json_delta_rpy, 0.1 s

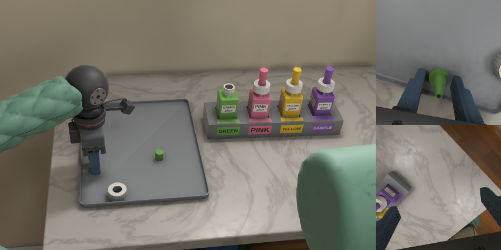R 760 -235 282, 0 0 -100, -34 -94 0, 110. L 537 471 27, 0 0 -100, -94 -35 0, 36. Camera -261 214 829, 77 5 -64, 10 -99 4

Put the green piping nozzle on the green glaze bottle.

{"left": {"position": {"x": 0.0, "y": 0.3, "z": 0.1}, "grip": 0.14}}
